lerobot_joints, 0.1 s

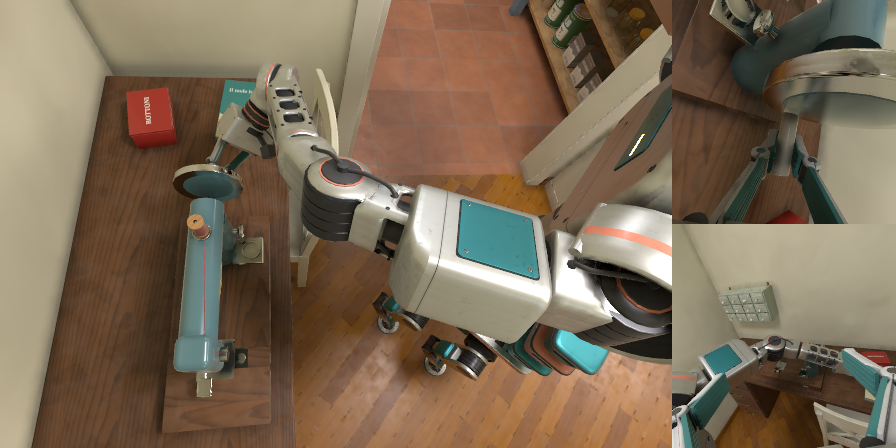R joints 101 30 -46 126 -110 75 17, 357 49 676, 27 89 -35, 95 -30 -2, 144. L joints 84 23 -110 59 93 -113 44, 702 430 148, 13 72 -69, 53 53 66, 18. Torso joints 367. Camera 280 613 918, 18 -35 -92, -75 -65 10
{"right_j1.pos": 101.1, "right_j2.pos": 30.1, "right_j3.pos": -45.6, "right_j4.pos": 125.6, "right_j5.pos": -109.6, "right_j6.pos": 75.2, "right_j7.pos": 16.7, "right_grip.pos": 100, "left_j1.pos": 84.3, "left_j2.pos": 22.6, "left_j3.pos": -109.7, "left_j4.pos": 58.9, "left_j5.pos": 92.7, "left_j6.pos": -112.7, "left_j7.pos": 44.4, "left_grip.pos": 13, "t1.pos": 367.2}

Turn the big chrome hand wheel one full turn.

{"right_j1.pos": 101.2, "right_j2.pos": 30.1, "right_j3.pos": -45.6, "right_j4.pos": 125.7, "right_j5.pos": -109.6, "right_j6.pos": 75.2, "right_j7.pos": 16.7, "right_grip.pos": 100, "left_j1.pos": 84.4, "left_j2.pos": 22.7, "left_j3.pos": -109.7, "left_j4.pos": 59.0, "left_j5.pos": 92.8, "left_j6.pos": -112.9, "left_j7.pos": 44.6, "left_grip.pos": 10, "t1.pos": 367.3}
